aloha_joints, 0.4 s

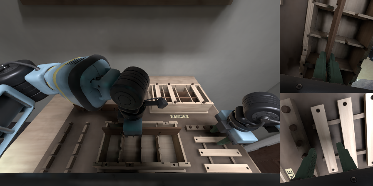R joints 105 81 -90 138 -96 86 -33, 322 -336 949, 0 0 -100, -100 0 0, 42. L joints 114 17 -83 123 96 -95 17, 319 18 1027, 0 0 -100, -100 0 0, 5. Torso joints 451. Base. Head 0 45. Camera 168 0 1369, 71 0 -71, 0 -100 0
[1.981, 0.296, -1.453, 2.145, 1.670, -1.656, 0.289, 0.04, 1.826, 1.414, -1.571, 2.405, -1.667, 1.509, -0.576, 0.38, 0.451, 0.000, 0.000, 0.000, 0.001, 0.784]

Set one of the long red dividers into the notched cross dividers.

[1.960, 0.298, -1.475, 2.150, 1.638, -1.644, 0.288, 0.00, 1.826, 1.414, -1.571, 2.405, -1.667, 1.509, -0.576, 0.38, 0.451, 0.000, 0.000, 0.000, 0.004, 0.782]
